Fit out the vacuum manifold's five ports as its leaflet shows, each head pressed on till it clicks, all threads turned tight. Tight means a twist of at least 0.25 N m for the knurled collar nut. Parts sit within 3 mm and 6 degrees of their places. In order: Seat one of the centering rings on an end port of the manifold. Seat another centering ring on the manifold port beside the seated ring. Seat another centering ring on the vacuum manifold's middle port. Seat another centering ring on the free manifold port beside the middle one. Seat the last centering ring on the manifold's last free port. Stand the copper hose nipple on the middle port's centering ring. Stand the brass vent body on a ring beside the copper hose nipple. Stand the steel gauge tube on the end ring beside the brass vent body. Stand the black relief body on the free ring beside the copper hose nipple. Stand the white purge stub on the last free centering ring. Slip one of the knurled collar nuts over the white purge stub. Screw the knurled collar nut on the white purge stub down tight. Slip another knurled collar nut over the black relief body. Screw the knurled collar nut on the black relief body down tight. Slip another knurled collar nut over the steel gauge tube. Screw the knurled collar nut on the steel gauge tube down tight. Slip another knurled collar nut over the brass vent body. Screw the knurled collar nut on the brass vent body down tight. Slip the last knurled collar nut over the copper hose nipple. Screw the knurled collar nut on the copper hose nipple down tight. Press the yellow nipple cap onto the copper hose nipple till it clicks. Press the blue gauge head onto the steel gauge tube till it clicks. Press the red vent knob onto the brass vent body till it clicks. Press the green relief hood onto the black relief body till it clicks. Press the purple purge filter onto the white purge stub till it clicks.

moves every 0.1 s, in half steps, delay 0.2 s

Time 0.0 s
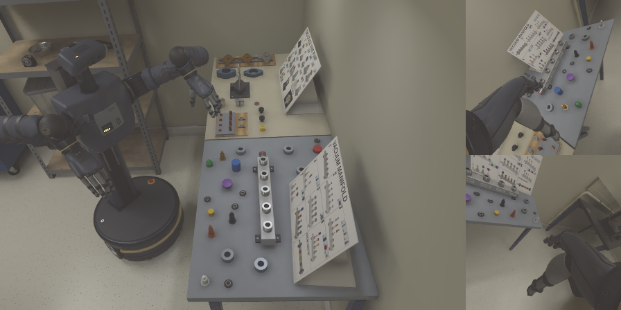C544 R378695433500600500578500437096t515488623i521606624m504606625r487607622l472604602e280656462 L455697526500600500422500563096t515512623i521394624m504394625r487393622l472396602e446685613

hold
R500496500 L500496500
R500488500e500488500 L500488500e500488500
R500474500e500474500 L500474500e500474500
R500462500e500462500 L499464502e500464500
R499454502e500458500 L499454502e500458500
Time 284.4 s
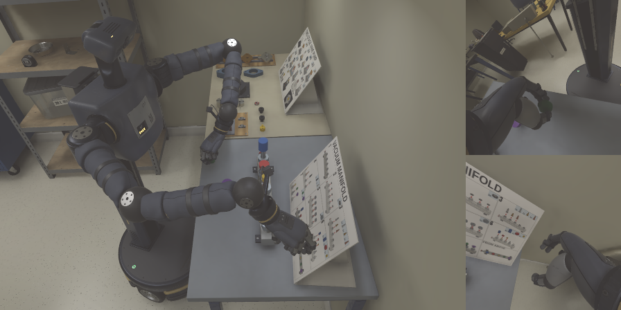C544 R523697371500600500595500468058t515511624i524583625m506584625r490540566l479539560e425671389 L459746506500600500573500568021t514472623i524438625m507435625r490460560l479461554e485669594

L553450430500490500500e518480446
L555454426500490500500r499499499l500499499e518482443
L557460428500490500500e516486439
L558466426500490500500e514490438
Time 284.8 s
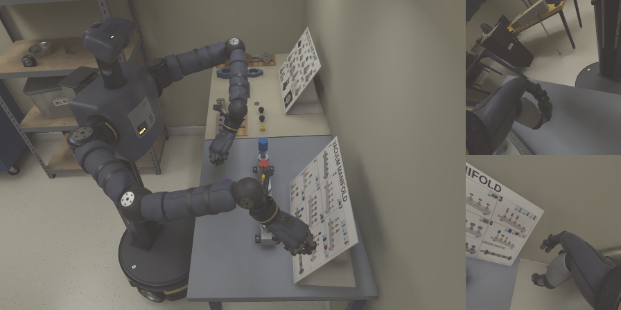C544 R524697371500600500595500468058t515511624i524583625m506584625r490540566l479539560e425671389 L471734491500600500569500573021t514472623i524438625m506435625r490459558l479461553e488664584

L559470424498490499500r500499499l500499499e512492434
L559472424498490499500e509492432
L559474424500490500500
L559476422500490500500t504474491r500498499l500499500
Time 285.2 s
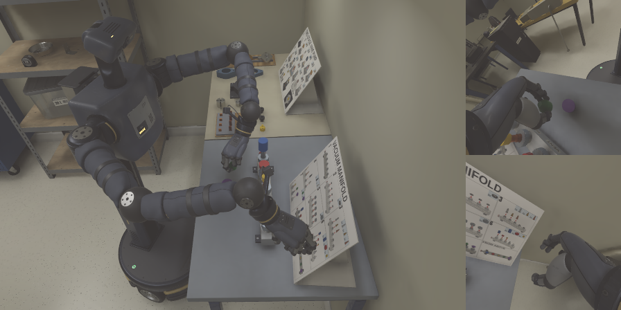C544 R524697371500600500595500468058t515511624i524583625m506584625r490540566l479539560e425671389 L484727475499600500563500578021t514472623i524438625m506435625r490458557l478459551e492661570

L560478423498490499500
L560482423500488497500e495500416
L560484423500488497500e489502414
L559488424500490497500e484512408
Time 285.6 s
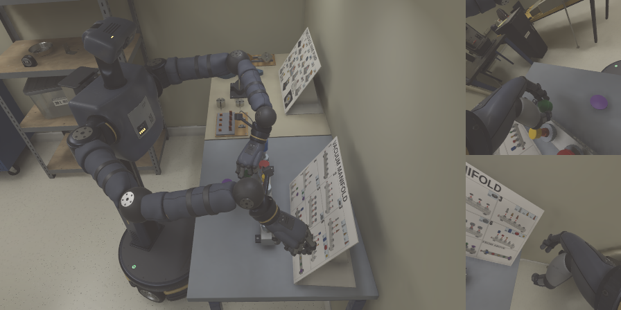C544 R524697371500600500595500467058t515511624i524583625m506584625r490540566l479539560e425671389 L497722458499600500557500582021t515472624i524437625m506435625r490457556l478458551e492662553

L556496429498490499500e478520409
L542506444498492499500e478520423
L526514465
L514510485501498498500
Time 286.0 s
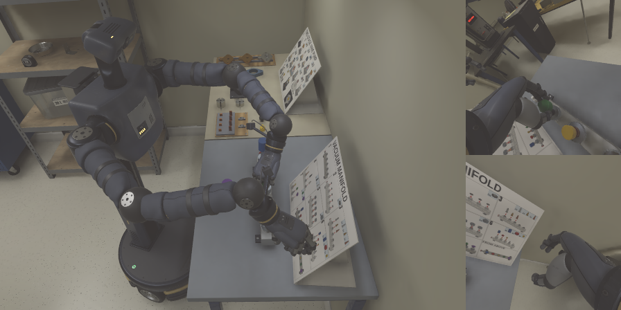C544 R524697371500600500595500467058t515511624i524583625m506584625r490540566l479539560e425671389 L510720442499600500550501587021t515472624i524437625m506435625r490457556l478458551e489665532

hold
hold
L502500501498500499500
L500500500
